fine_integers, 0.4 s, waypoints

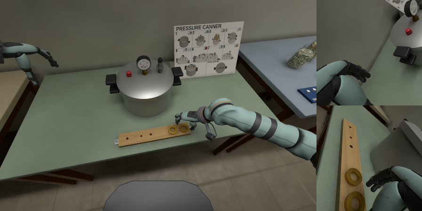R 417 -122 54, 0 0 -100, 50 87 0, 55, tips 13 5 104, 18 73 105, 3 72 105. L 476 360 313, 0 0 -100, -98 17 0, 76, tips 13 5 105, 18 -84 105, 3 -84 105. Base. Head 0 45. Camera 161 1 577, 58 0 -82, 0 -100 0
41687,-12190,5423,8085,30341,11,5478,1270,528,10400,1797,7291,10531,302,7242,10492,47564,35959,31251,-20177,24027,39,7630,1259,520,10478,1757,-8365,10540,326,-8376,10524,0,0,0,-20,7850

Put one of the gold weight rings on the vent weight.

41732,-12203,3045,8088,30350,81,4585,1269,1278,10400,1797,6691,10531,302,6692,10492,47550,35946,31262,-20177,24029,34,7680,1324,516,10489,1763,-8370,10538,331,-8397,10523,9,2,-2,-25,7855
